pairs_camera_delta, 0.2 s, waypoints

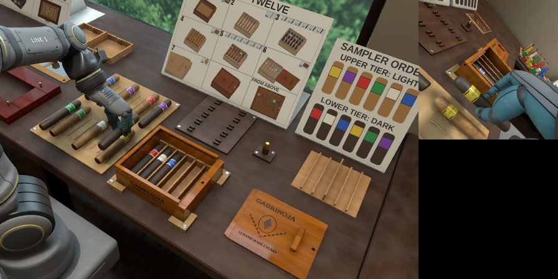R -201 -22 826, -7 71 70, 84 42 -34, 8, tips 13 24 104, 13 52 106, 6 37 56. Base. Camera 656, 8 -70 -71

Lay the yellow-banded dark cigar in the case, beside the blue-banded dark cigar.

position x=+59 y=+15 z=-37 rotation rx=-0.2 ry=-0.1 rz=+0.0 grip=-8 thumb thumb_x=+1 thumb_y=+10 thumb_z=-3 index index_x=+1 index_y=-11 index_z=-3 middle middle_x=+0 middle_y=+0 middle_z=-1 | base forward=+0 left=+0 turn_left=+0.0
